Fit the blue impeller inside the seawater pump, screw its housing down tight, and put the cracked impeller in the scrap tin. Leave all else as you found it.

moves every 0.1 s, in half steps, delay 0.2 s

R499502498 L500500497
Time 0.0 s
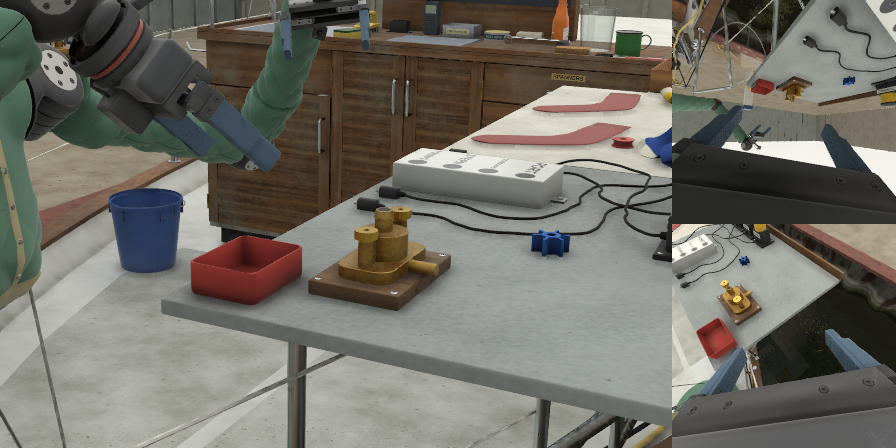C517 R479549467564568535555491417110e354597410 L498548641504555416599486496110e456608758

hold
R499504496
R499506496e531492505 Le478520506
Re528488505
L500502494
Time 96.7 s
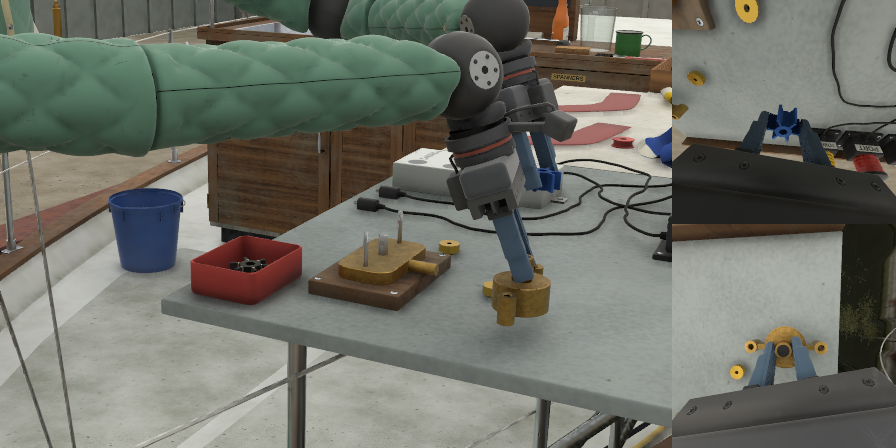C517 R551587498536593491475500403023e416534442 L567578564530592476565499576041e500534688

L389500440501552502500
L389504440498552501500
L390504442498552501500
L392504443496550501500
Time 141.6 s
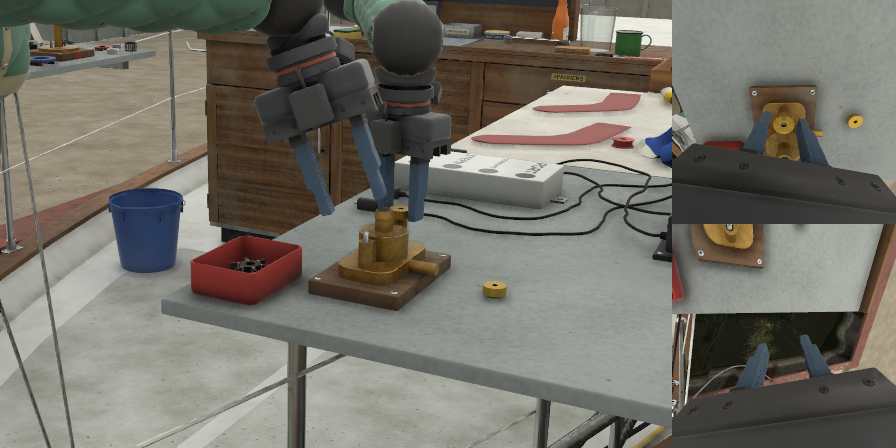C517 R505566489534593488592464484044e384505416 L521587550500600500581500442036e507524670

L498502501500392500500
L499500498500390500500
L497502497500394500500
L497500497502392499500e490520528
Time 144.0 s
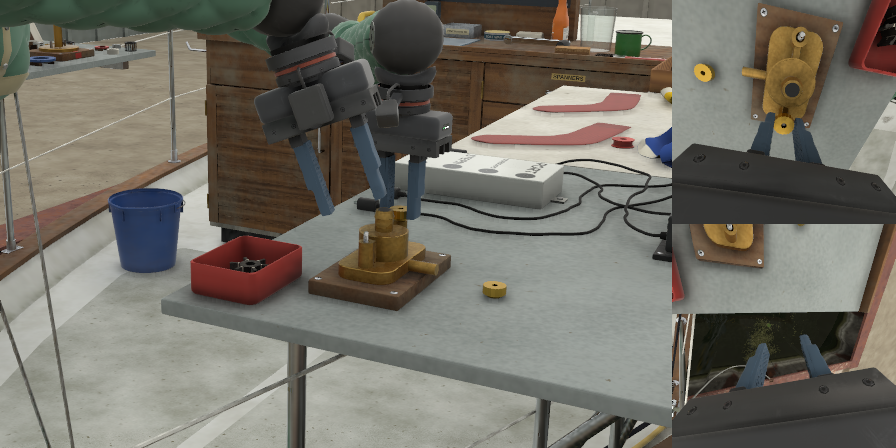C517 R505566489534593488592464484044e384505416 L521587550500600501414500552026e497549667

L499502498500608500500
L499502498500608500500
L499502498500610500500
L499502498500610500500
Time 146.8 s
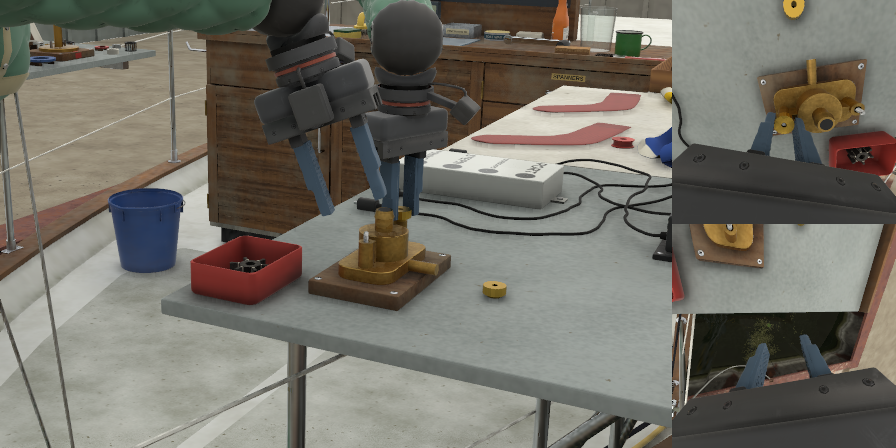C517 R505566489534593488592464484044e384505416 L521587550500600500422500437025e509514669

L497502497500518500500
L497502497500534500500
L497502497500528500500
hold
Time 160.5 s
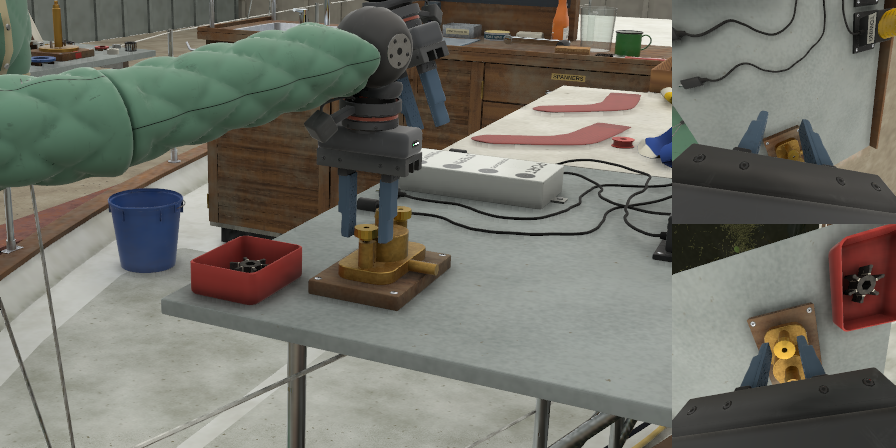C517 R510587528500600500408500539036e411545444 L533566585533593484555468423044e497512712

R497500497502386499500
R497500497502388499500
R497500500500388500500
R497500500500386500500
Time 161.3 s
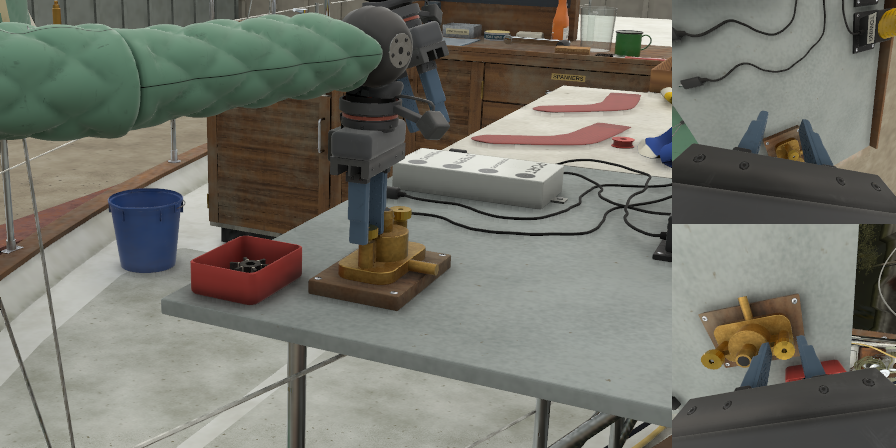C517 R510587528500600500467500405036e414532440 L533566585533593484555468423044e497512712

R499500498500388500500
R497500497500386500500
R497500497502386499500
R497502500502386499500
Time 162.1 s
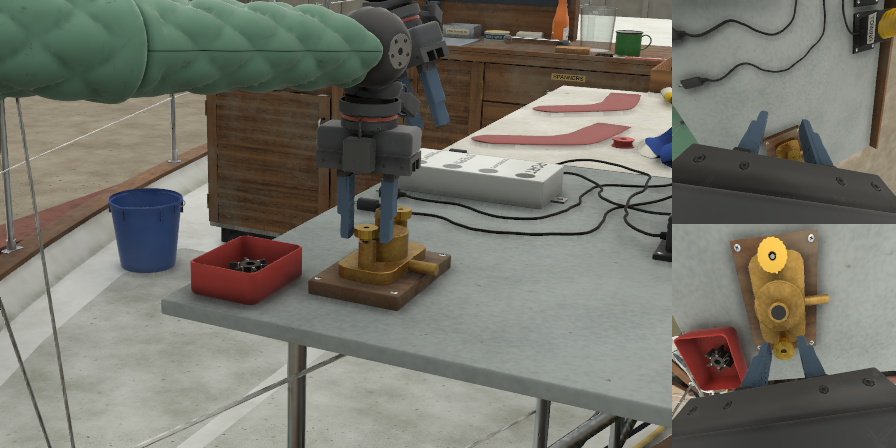C517 R510587528500600500597500476036e417521438 L533566585533593484555468423044e497512712

R497500497500386500500
R499500498500386500500e535472522
R496502498500388500500
R499500498500394500500
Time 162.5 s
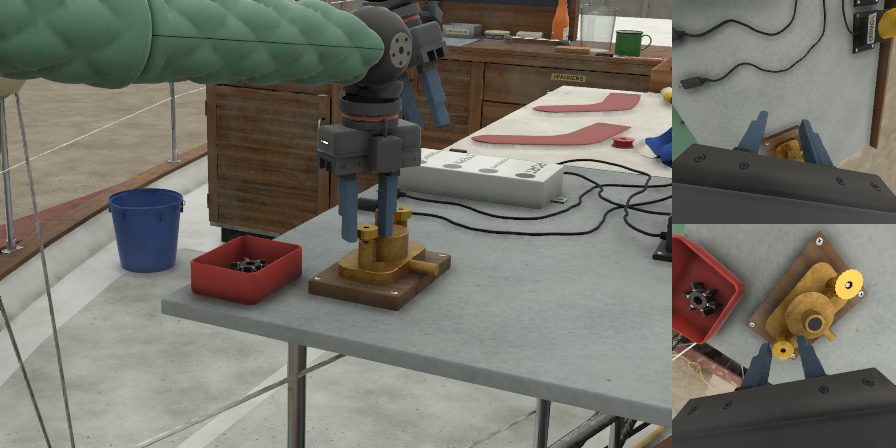C517 R510587528500600500584500555036e418517437 L533566585533593484555468423044e497512712

R497502497500432500500
R499500498500474500500
hold
R499502498500500500483
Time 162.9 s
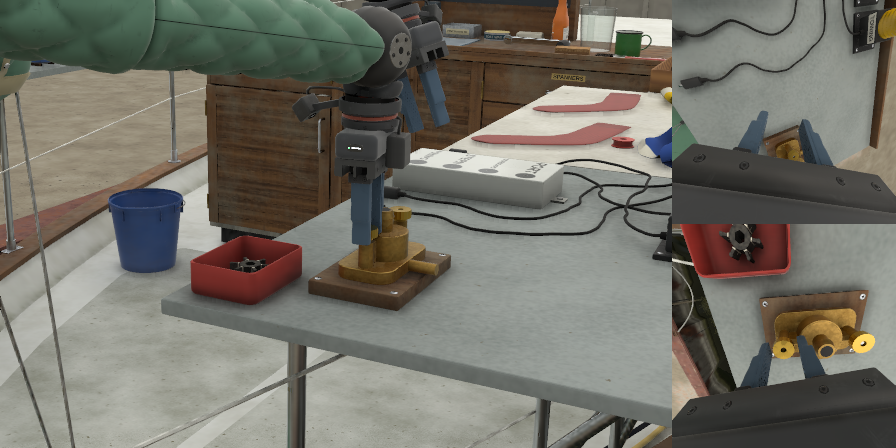C517 R510587528500600500529500596036e419513437 L533566585533593484555468423044e497512712

hold
hold
hold
R497500500500508500500
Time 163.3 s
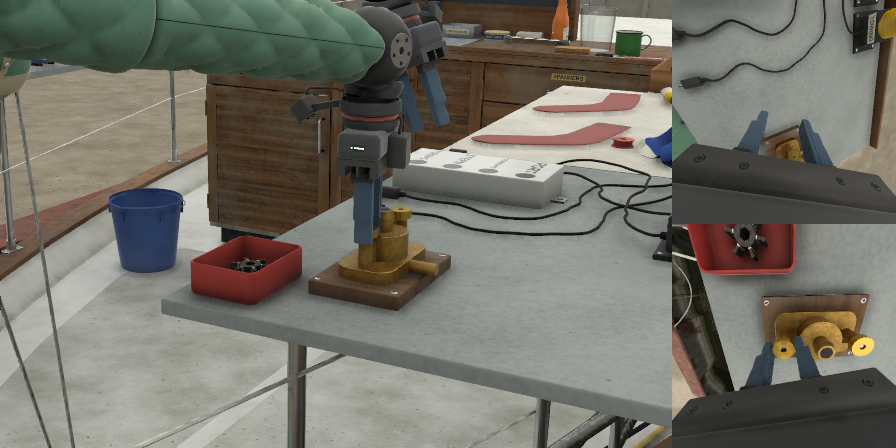C517 R510587528500600500527500596026e419513437 L533566585533593484555468423044e497512712

R497500500502548499500
R497500500502590499490
R497502500500610500500
R497502500502616499500
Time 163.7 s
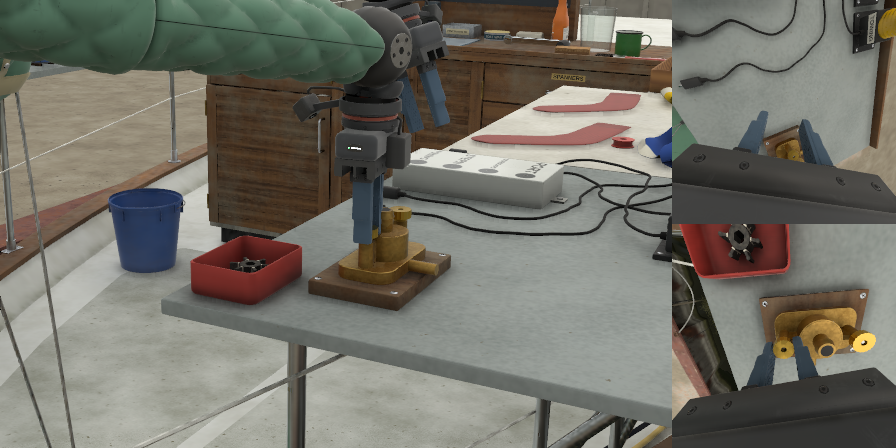C517 R510587528500600500540500592026e418514437 L533566585533593484555468423044e497512712

R497502500502616499500e525518526
R497502500503618500500
R498502501502614499500
R498502501502616499500
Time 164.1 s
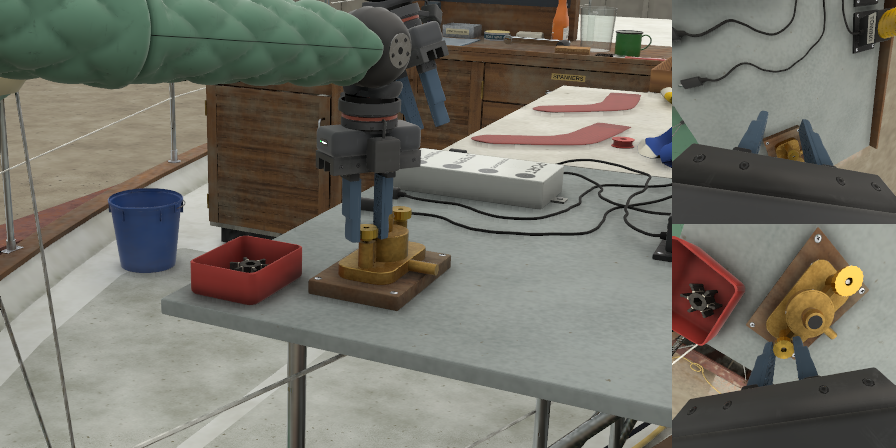C517 R510587527500600499594500534026e417518437 L533566585533593484555468423044e497512712

R500502500502616499500
R500502500502614499500
R500502500502618499500
R500502500502616499500e524522527
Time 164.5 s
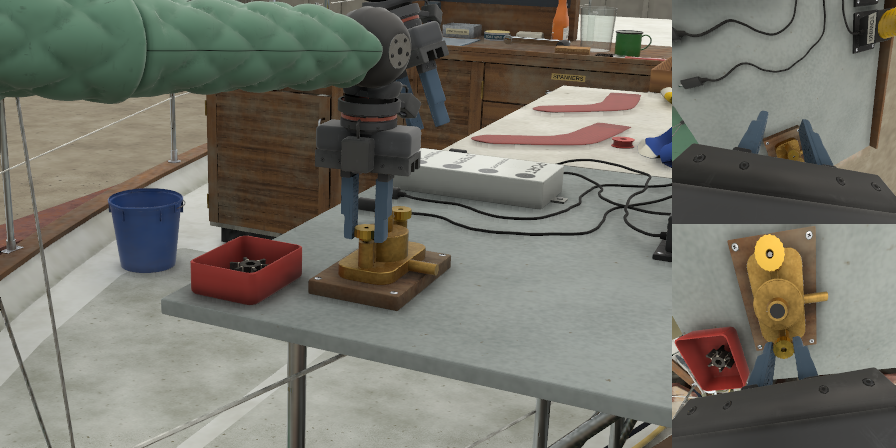C517 R510587528500600500589500454026e416522438 L533566585533593484555468423044e497512712

R500502500502616499500
R502502499500616500500
R502502499500616500500
R502502499500616497500
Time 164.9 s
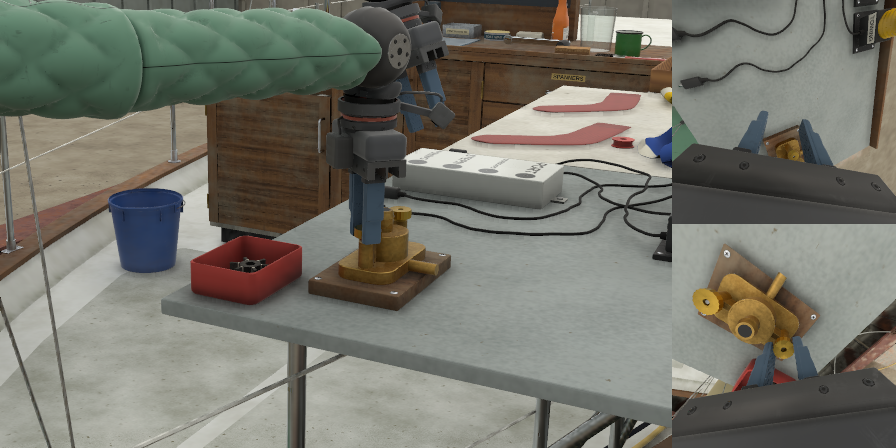C517 R510587528500600500525500403026e415527439 L533566585533593484555468423044e497512712

R502502499500614497500
R502502499499616498500
R500502497500616500500
R500502497500616500500e522528531
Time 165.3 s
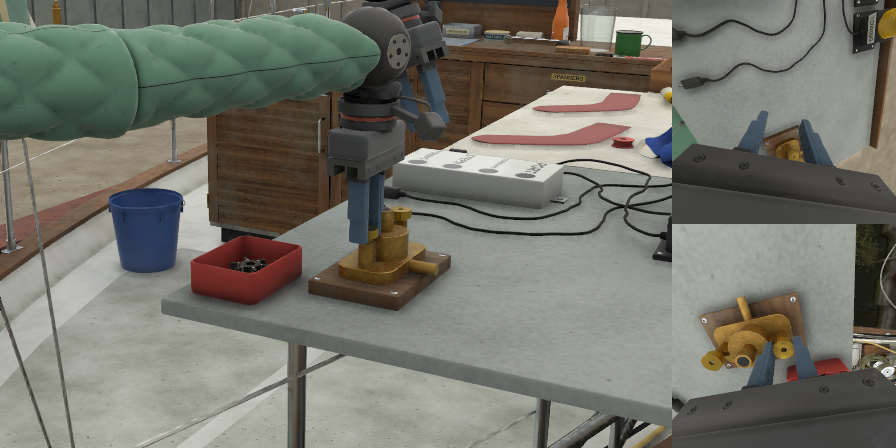C517 R510587528500600500445500416026e414534440 L533566585533593484555468423044e497512712

R500502497500618500500
R500502497500614500500
R500502497500616500500
R499502496500608500510
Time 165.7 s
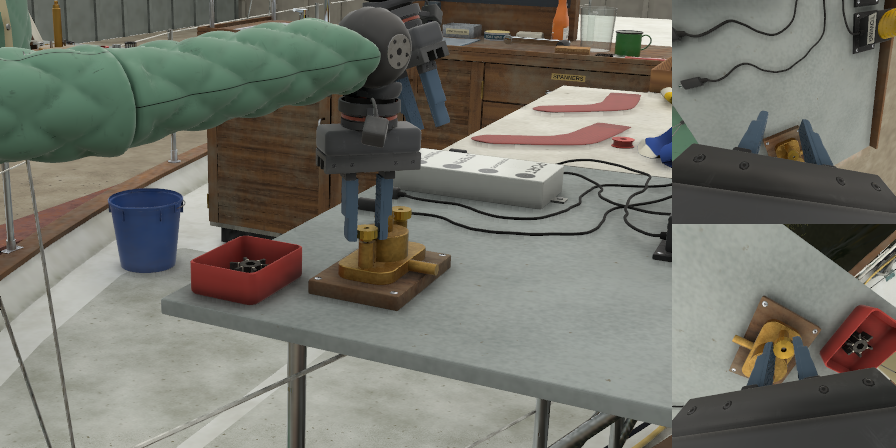C517 R510587528500600500401500484026e412540442 L533566585533593484555468423044e497512712

R499502496500570500500
R499502496500526500500
R497502500
hold
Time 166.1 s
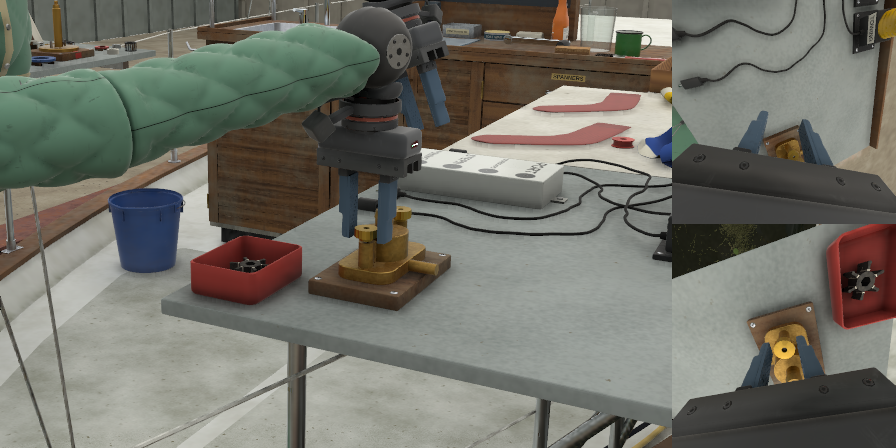C517 R510587528500600500415500553036e411547444 L533566585533593484555468423044e497512712

hold
hold
R499502498500454500500
R499502498500408500500
R497500497500384500500
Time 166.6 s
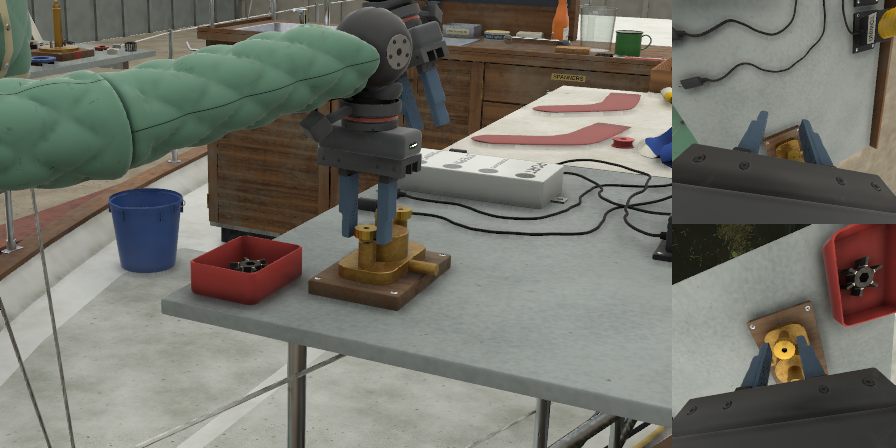C517 R510587528500600500416500554036e411547445 L533566585533593484555468423044e497512712

R497500497502384499500
R497500497502384499500e536460508
R497500500500386500500
R497500500500386500500
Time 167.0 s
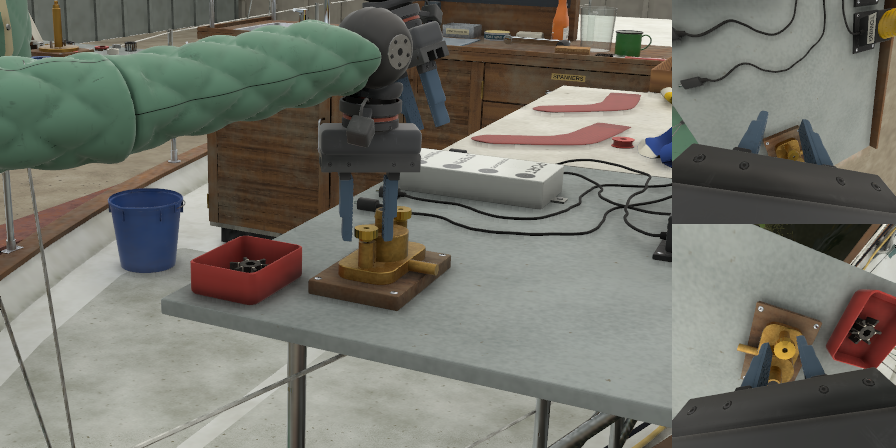C517 R510587528500600500401500483036e412540442 L533566585533593484555468423044e497512712

R497502500500386500500
R497500497502386499500
R499500498502386499500
R497500497500388500500
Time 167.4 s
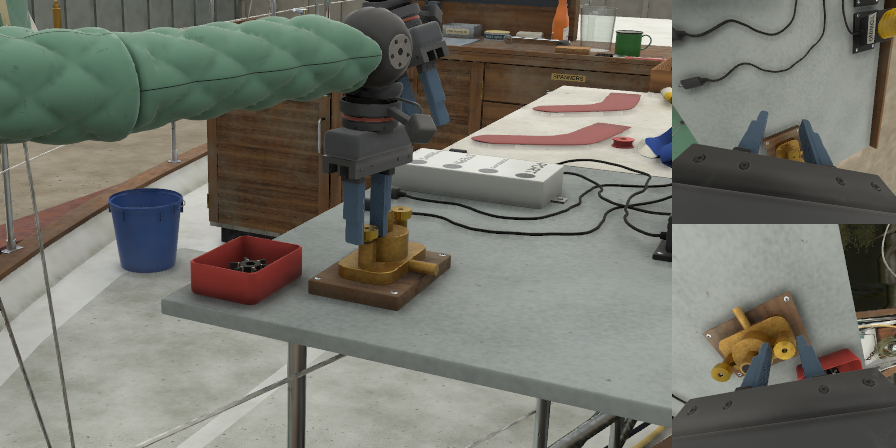C517 R510587528500600500446500416036e414533440 L533566585533593484555468423044e497512712

R499500498500384500500
R499502498500386500500
R499500498500384500500
R497502497500386500500e534470518
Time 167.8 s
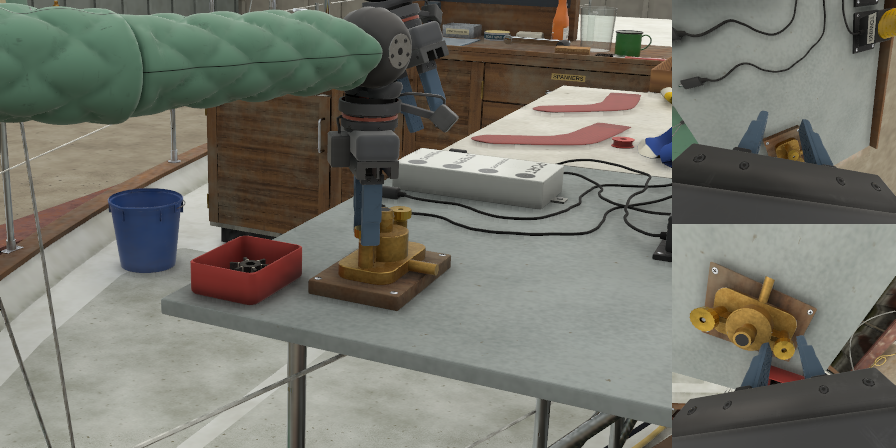C517 R510587528500600500525500403036e415528439 L533566585533593484555468423044e497512712

R497500497502386499500
R496500498502388499500
R497500500500388500500
R499500498500384500500
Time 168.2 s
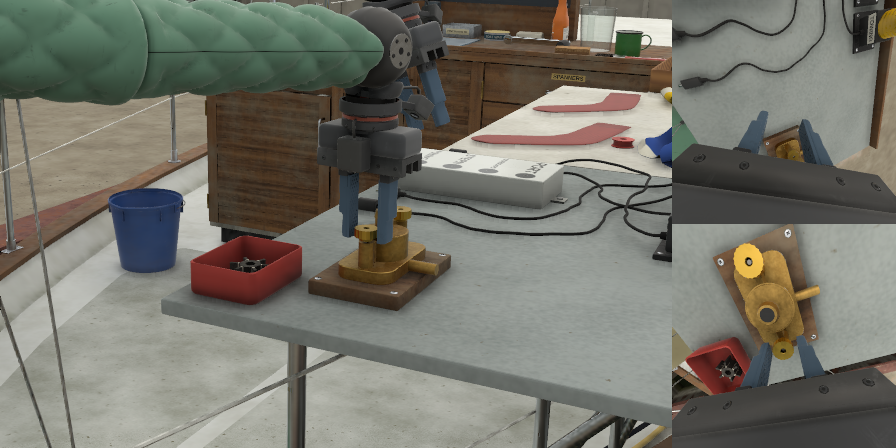C517 R510587528500600500589500455036e416522438 L533566585533593484555468423044e497512712

R499502498500384500500
R499500498500386500500
R497502500500386500500
R497502497500386500500
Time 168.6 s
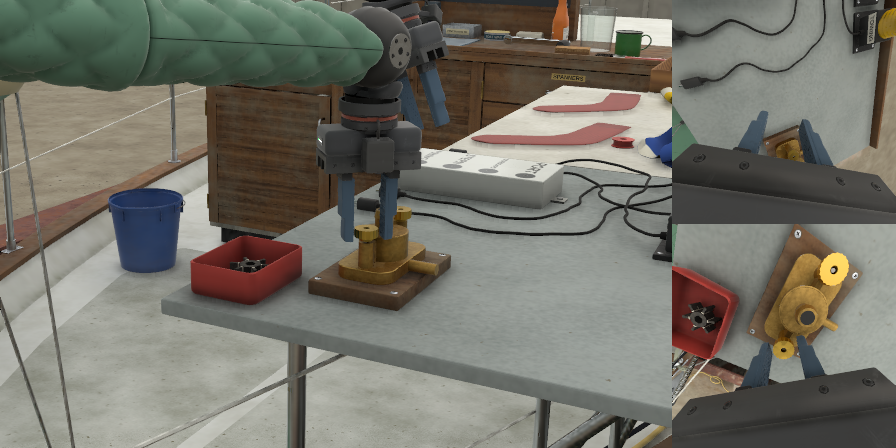C517 R510587528500600500594500535036e417518437 L533566585533593484555468423044e497512712

R497500497500394500500e537474524
R499500498500430500500
hold
hold
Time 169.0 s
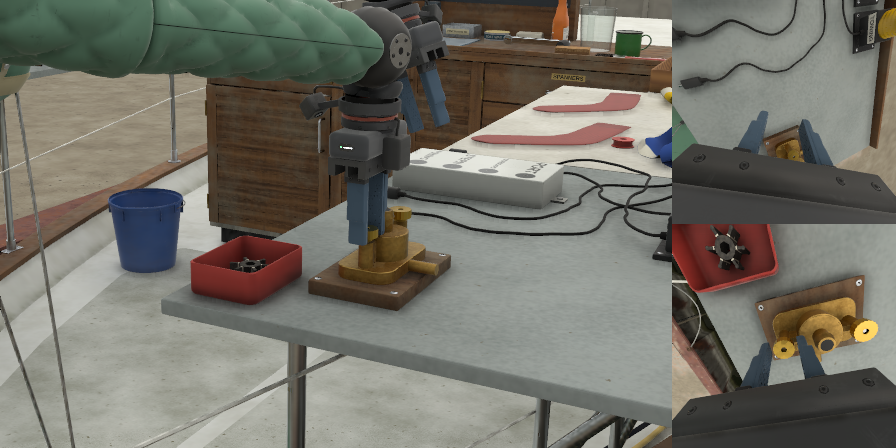C517 R510587528500600500539500592036e418513437 L533566585533593484555468423044e497512712

R497502497500500500483
hold
hold
R497500500
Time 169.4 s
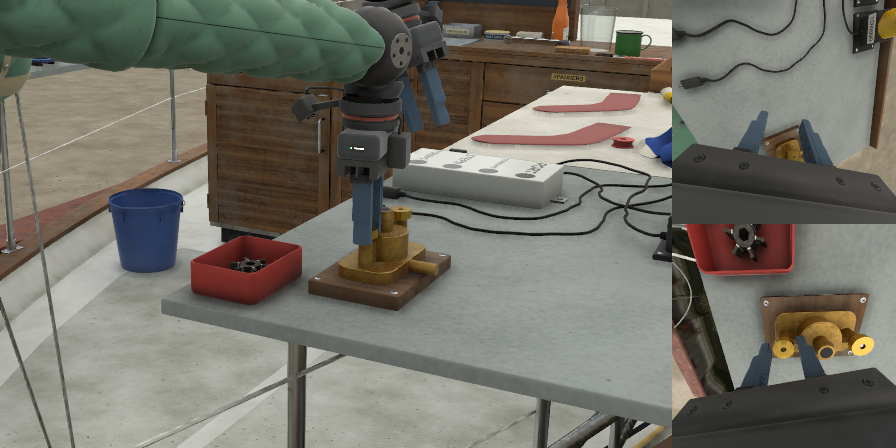C517 R510587528500600500527500596036e419512437 L533566585533593484555468423044e497512712

R497500500500508500500
R497500500500546500500
R497500500502588499500
R497500500502612499490
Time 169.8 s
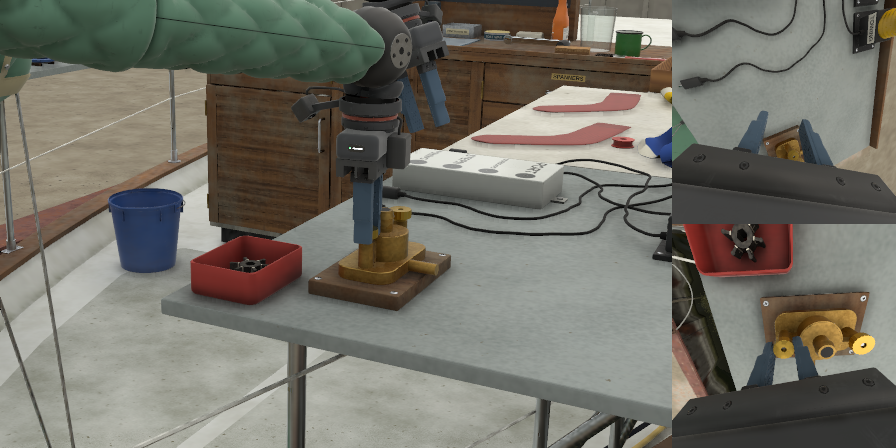C517 R510587528500600500532500595026e419512437 L533566585533593484555468423044e497512712

R497500500500616500500
R497500500502618499500
R497500500502614499500
R498500501502614499500
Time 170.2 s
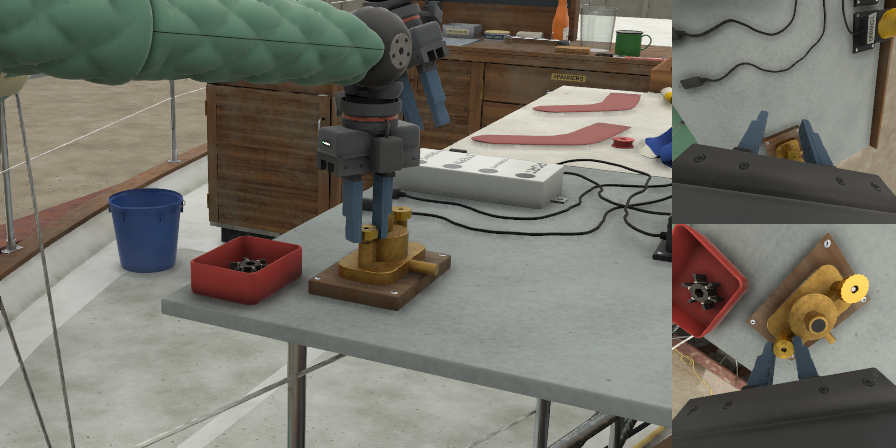C517 R510587528500600500590500543026e418516437 L533566585533593484555468423044e497512712

R498500501502616499500
R500500500502618499500e527516527
R500500500502616499500
R500500500502616499500
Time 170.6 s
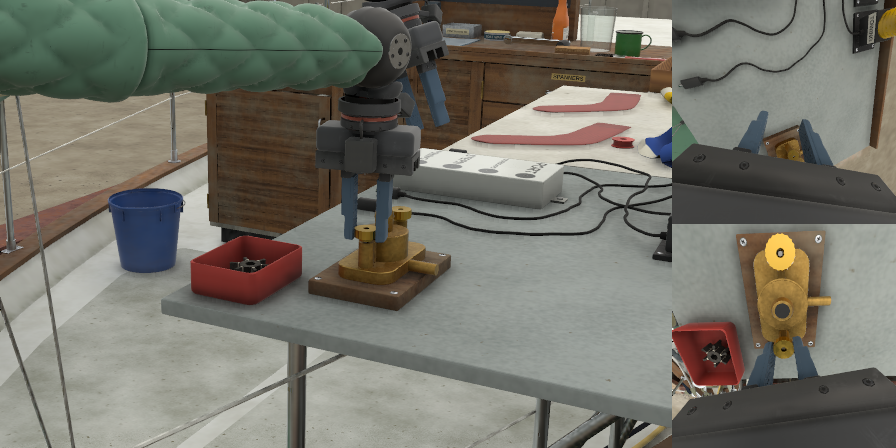C517 R510587528500600500593500463026e416521438 L533566585533593484555468423044e497512712

R500500500502616499500
R500500500502616499500
R502500499500618500500
R502502499500616500500
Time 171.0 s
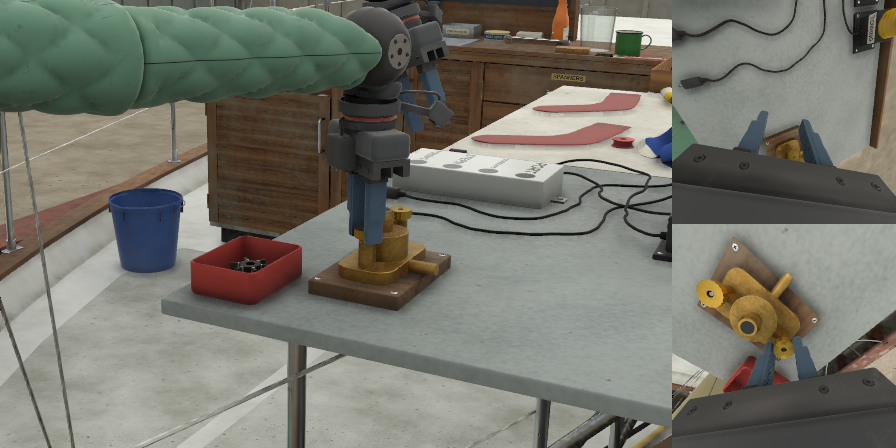C517 R510587528500600500535500406026e415526438 L533566585533593484555468423044e497512712

R502502499500616497500
R502502499499616498500
R502502499500616500500
R500502497500616500500
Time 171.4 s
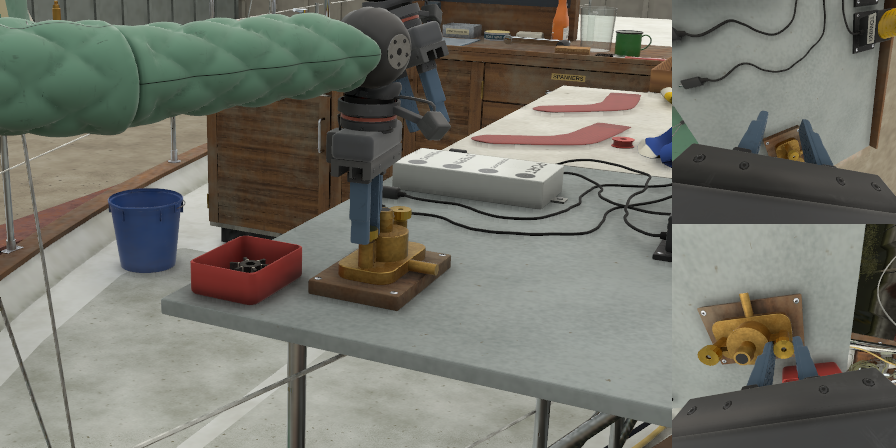C517 R510587528500600500454500411026e414532439 L533566585533593484555468423044e497512712

R500502497500616500500e522526531
R500502497500618500500
R500502497500618500500
R500502497500616500500
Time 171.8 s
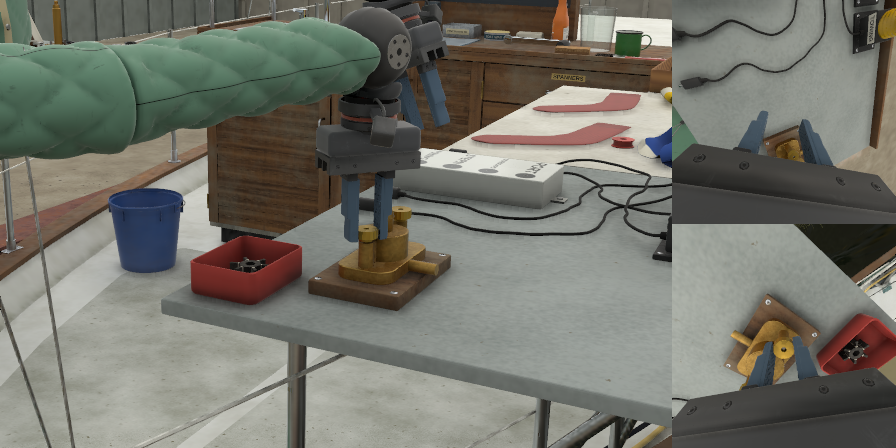C517 R510587528500600500403500475026e413538441 L533566585533593484555468423044e497512712

R500502497500608500510
R499502496500568500500
R497502497500526500500
R497502500500504500500
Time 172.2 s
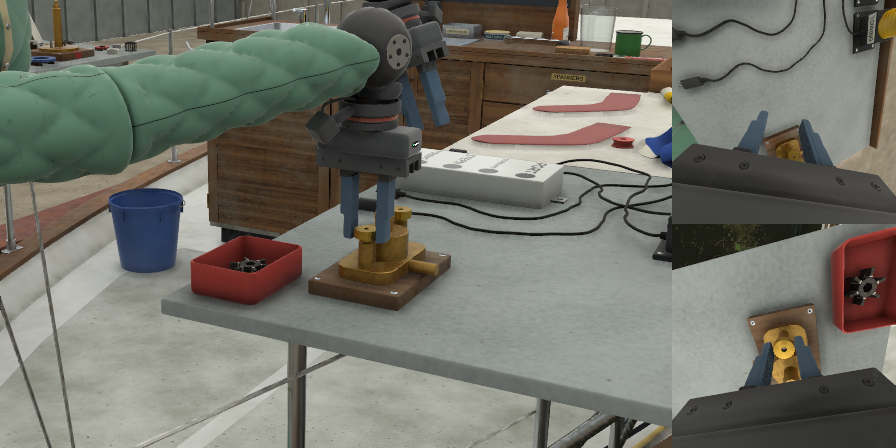C517 R510587528500600500414500550036e411545444 L533566585533593484555468423044e497512712

hold
hold
hold
R497500497500454500500
R497500497500408500500
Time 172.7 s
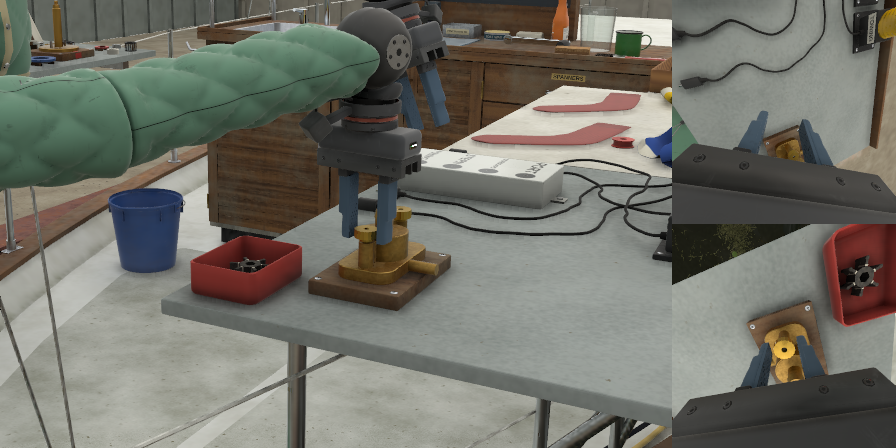C517 R510587528500600500416500555036e411546444 L533566585533593484555468423044e497512712

R499500498500388500500
R499502498500386500500
R497500497500386500500
R499500498502386499500
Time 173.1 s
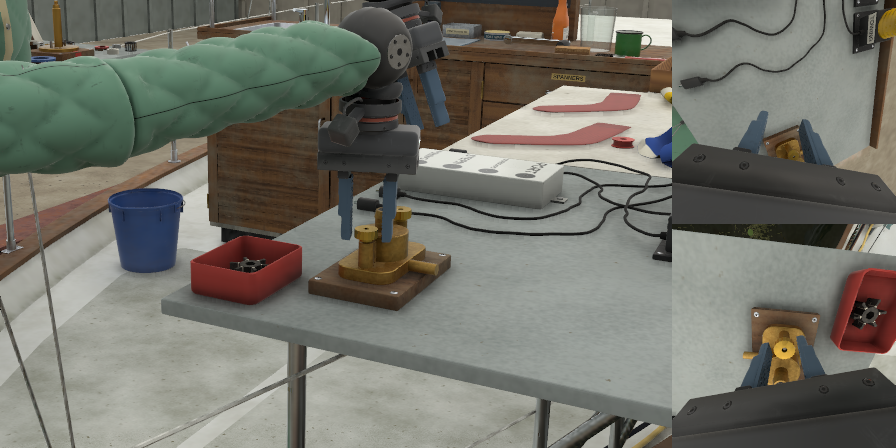C517 R510587528500600500400500505036e412542443 L533566585533593484555468423044e497512712

R497500500502384499500e536464511
R497500500500384500500
R497500497500386500500
R499502498500384500500
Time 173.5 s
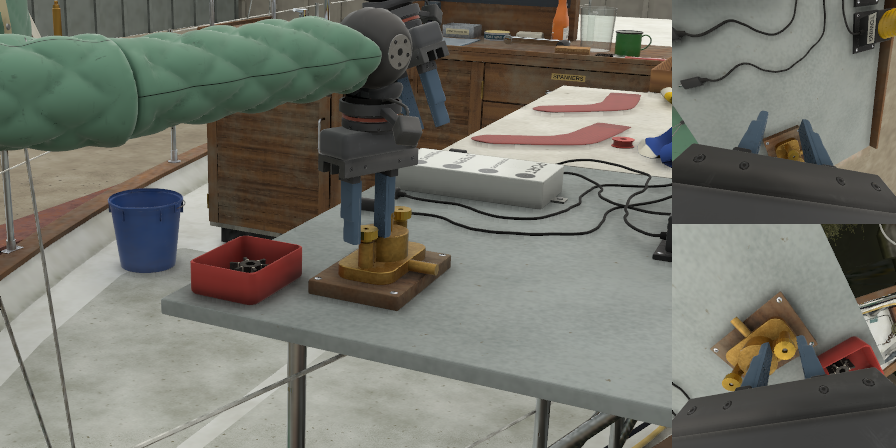C517 R510587528500600500429500429036e413534440 L533566585533593484555468423044e497512712

R499500498500386500500
R499500498500384500500
R497500497502388499500
R496502498500386500500
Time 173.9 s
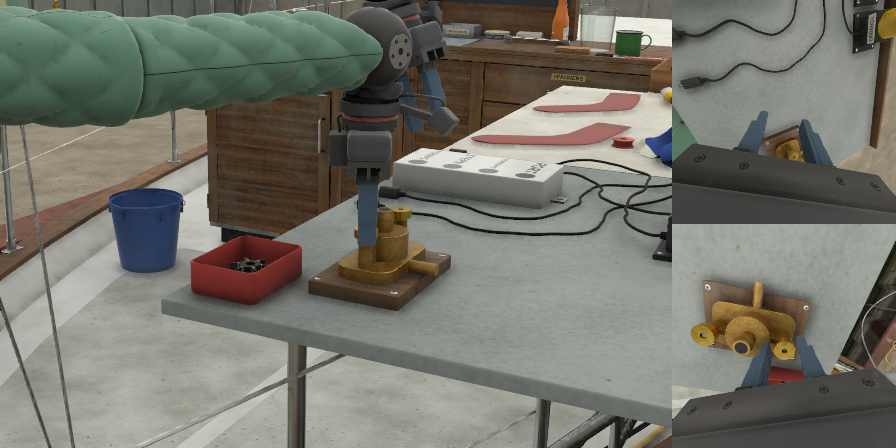C517 R510587528500600500506500400036e415528439 L533566585533593484555468423044e497512712

R499500498500386500500
R499500498500386500500
R497502497500388500500e533474519
R496500498500386500500
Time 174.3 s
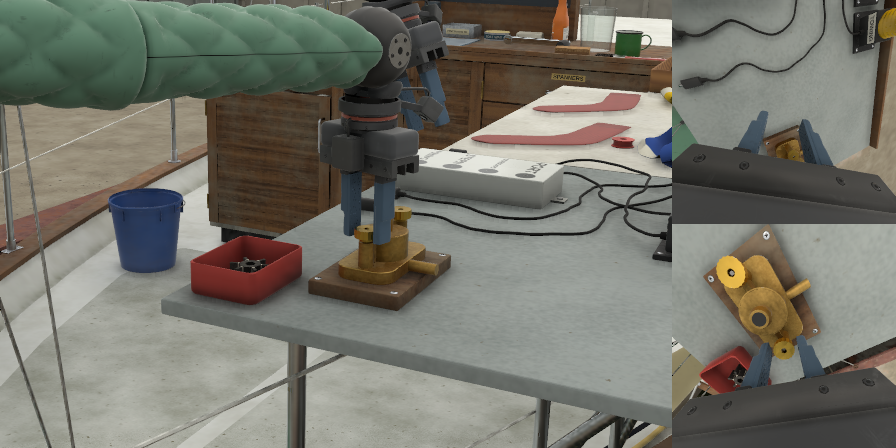C517 R510587528500600500578500438036e416523438 L533566585533593484555468423044e497512712

R499500498500386500500
R499502498501386502500
R499500498500384500500
R496502498500386500500
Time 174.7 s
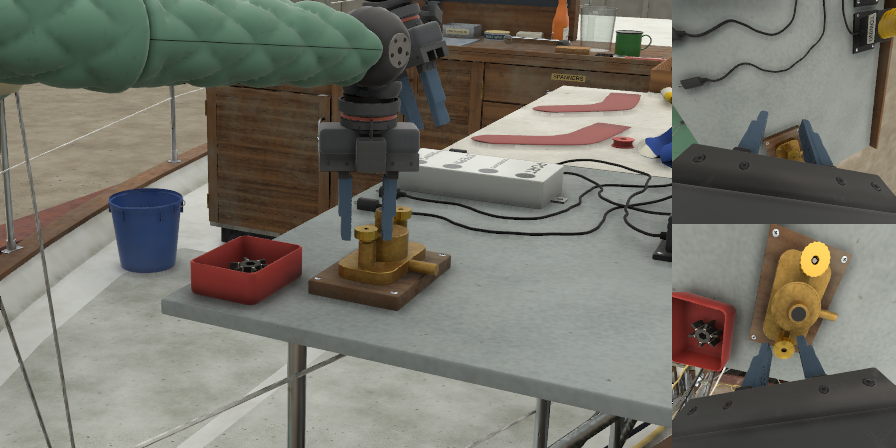C517 R510587528500600500599500515036e417518437 L533566585533593484555468423044e497512712

R496500498500384500500
R499500498500394500500
R499500498500432500500
R499502498500474500500
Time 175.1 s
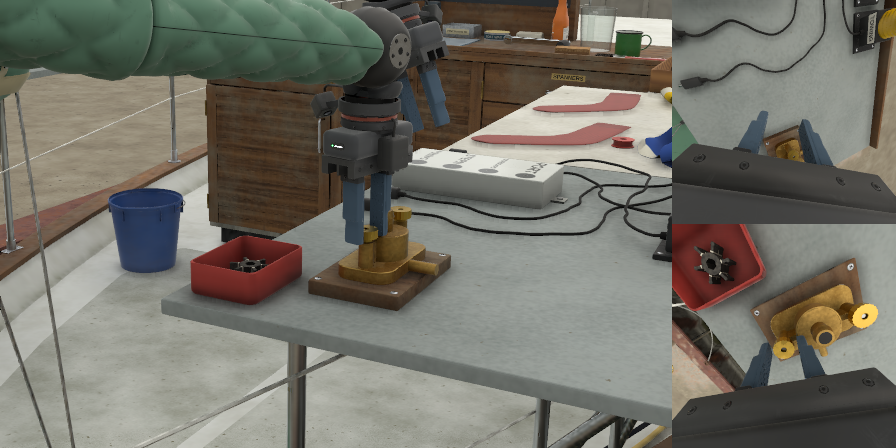C517 R510587528500600500555500583036e418514437 L533566585533593484555468423044e497512712

hold
R499502498500500500483
hold
hold
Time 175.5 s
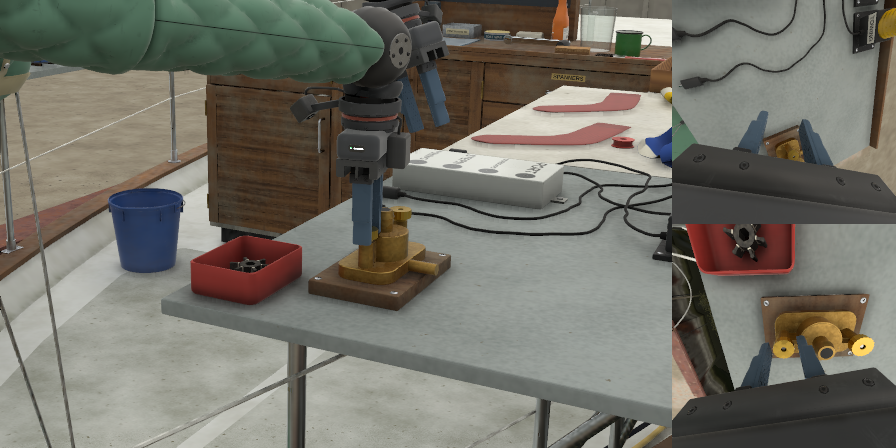C517 R510587528500600500527500596036e419513437 L533566585533593484555468423044e497512712

hold
hold
hold
R497500500502508499500
R497500500502546499490e528500523
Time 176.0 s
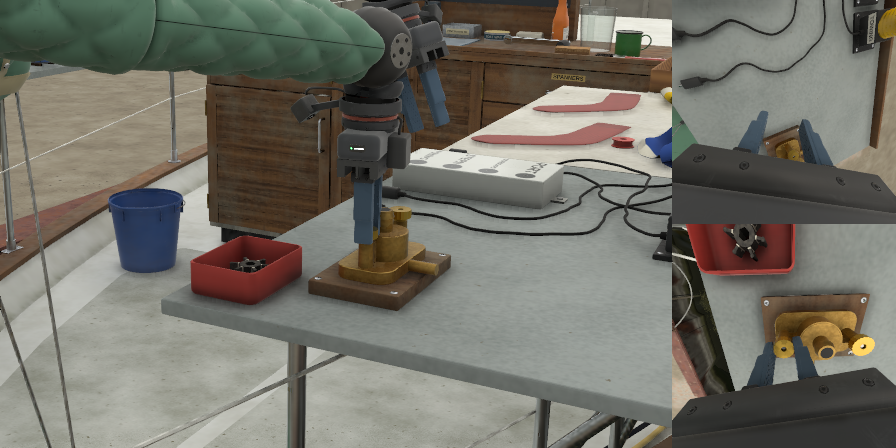C517 R510587528500600500527500596025e419513437 L533566585533593484555468423044e497512712

R497500500500588500500
R497500500500610500500
R497500500502618499500
R497500500502616499500
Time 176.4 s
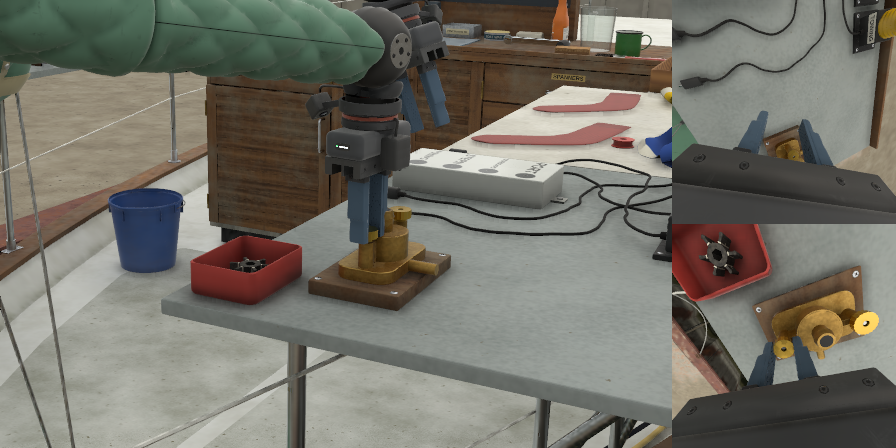C517 R510587528500600500564500577025e418514437 L533566585533593484555468423044e497512712

R497500500502616499500
R498500501502614499500
R498500501502618499500e525518526
R500500500502618499500
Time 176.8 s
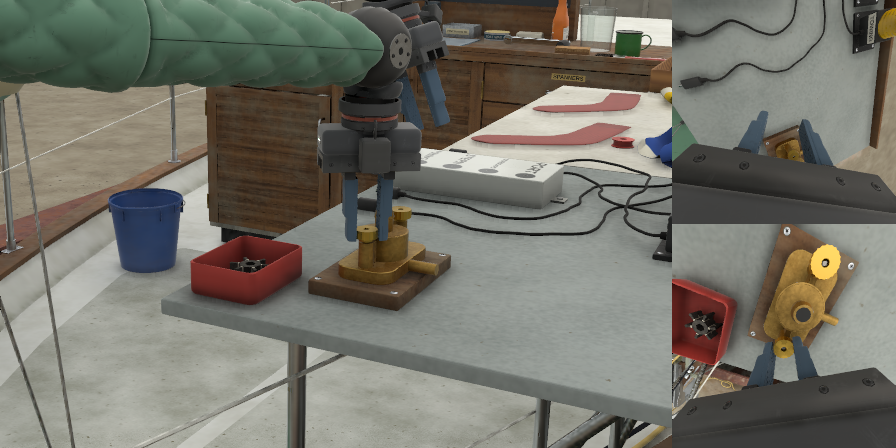C517 R510587527500600500600500504025e417518437 L533566585533593484555468423044e497512712

R500500500502616499500
R500500500502614499500
R500500500502614499500
R500500500502618499500
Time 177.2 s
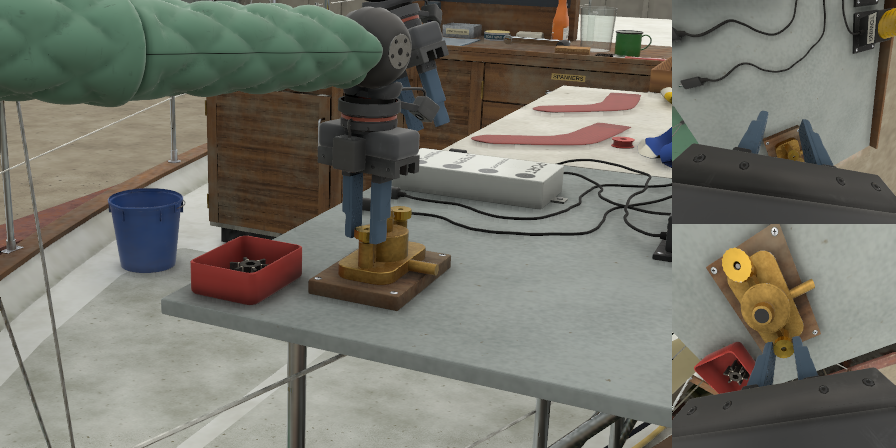C517 R510587528500600500570500429025e416523438 L533566585533593484555468423044e497512712

R502500499500618500500
R502500499500618500500
R502500499499614498500
R502502499499614498500e524524530
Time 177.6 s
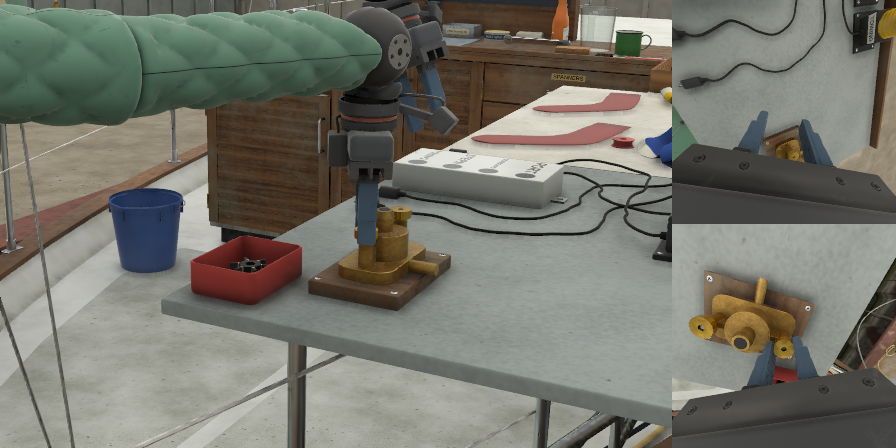C517 R510587528499600500493500400025e415529439 L533566585533593484555468423044e497512712

R502502499499616498500
R500502497499616498500
R500502497499616498500
R500502497500618500500
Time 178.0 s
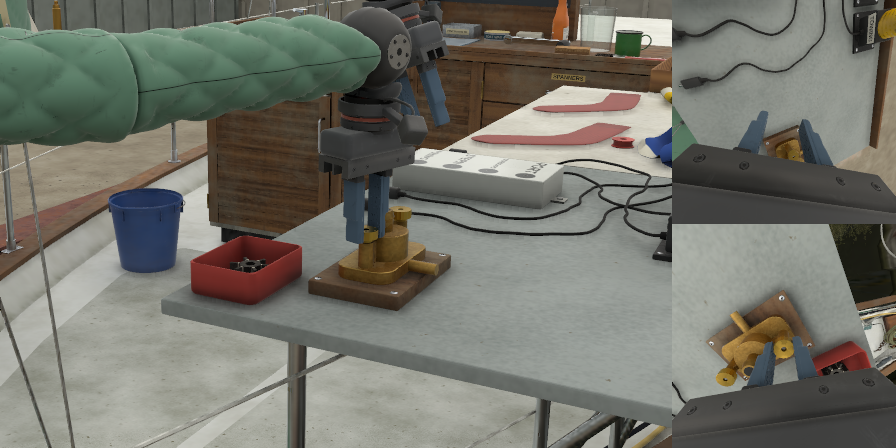C517 R510587528500600500422500437025e414534440 L533566585533593484555468423044e497512712

R500502497500616500500
R500502497500616500500e522530534
R500502497500610500511
R499502496500572500500
